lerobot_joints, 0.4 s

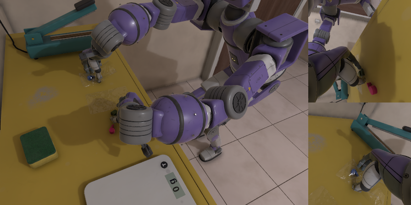R joints 140 -12 -102 26 -109 105 -74, 699 -49 15, 0 -1 -100, 27 -96 1, 48, tips 15 14 124, 24 79 126, 6 76 125, -10 41 63. L joints 116 24 -32 38 98 -108 -142, 676 164 13, 43 -58 -70, 81 59 0, 15, tips 15 -26 124, 15 -67 126, 6 -43 69, -10 -41 62. Torso joints 184. Camera 781 569 488, -34 -61 -71, -90 43 7
{"right_j1.pos": 139.7, "right_j2.pos": -11.6, "right_j3.pos": -102.0, "right_j4.pos": 26.2, "right_j5.pos": -109.3, "right_j6.pos": 104.9, "right_j7.pos": -73.8, "right_grip.pos": 50, "right_thumb_x.pos": 14.6, "right_thumb_y.pos": 14.5, "right_thumb_z.pos": 124.1, "right_index_x.pos": 23.7, "right_index_y.pos": 78.9, "right_index_z.pos": 125.5, "right_middle_x.pos": 6.0, "right_middle_y.pos": 76.4, "right_middle_z.pos": 125.0, "right_ring_x.pos": -9.6, "right_ring_y.pos": 41.0, "right_ring_z.pos": 63.4, "left_j1.pos": 115.9, "left_j2.pos": 24.1, "left_j3.pos": -32.4, "left_j4.pos": 38.2, "left_j5.pos": 98.2, "left_j6.pos": -108.4, "left_j7.pos": -141.6, "left_grip.pos": 15, "left_thumb_x.pos": 15.0, "left_thumb_y.pos": -25.5, "left_thumb_z.pos": 124.2, "left_index_x.pos": 15.2, "left_index_y.pos": -67.1, "left_index_z.pos": 125.7, "left_middle_x.pos": 6.5, "left_middle_y.pos": -43.4, "left_middle_z.pos": 69.4, "left_ring_x.pos": -9.9, "left_ring_y.pos": -40.5, "left_ring_z.pos": 61.7, "t1.pos": 184.5}

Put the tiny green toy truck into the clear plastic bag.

{"right_j1.pos": 139.4, "right_j2.pos": -11.8, "right_j3.pos": -102.1, "right_j4.pos": 25.8, "right_j5.pos": -109.4, "right_j6.pos": 104.7, "right_j7.pos": -74.0, "right_grip.pos": 47, "right_thumb_x.pos": 14.7, "right_thumb_y.pos": 15.7, "right_thumb_z.pos": 124.0, "right_index_x.pos": 23.6, "right_index_y.pos": 77.6, "right_index_z.pos": 125.5, "right_middle_x.pos": 6.0, "right_middle_y.pos": 76.3, "right_middle_z.pos": 125.0, "right_ring_x.pos": -9.6, "right_ring_y.pos": 40.0, "right_ring_z.pos": 64.4, "left_j1.pos": 117.0, "left_j2.pos": 24.0, "left_j3.pos": -32.1, "left_j4.pos": 38.2, "left_j5.pos": 98.3, "left_j6.pos": -109.1, "left_j7.pos": -140.5, "left_grip.pos": 0, "left_thumb_x.pos": 15.1, "left_thumb_y.pos": -31.8, "left_thumb_z.pos": 123.1, "left_index_x.pos": 16.0, "left_index_y.pos": -60.6, "left_index_z.pos": 124.4, "left_middle_x.pos": 6.5, "left_middle_y.pos": -44.4, "left_middle_z.pos": 64.4, "left_ring_x.pos": -9.9, "left_ring_y.pos": -41.5, "left_ring_z.pos": 57.8, "t1.pos": 184.3}
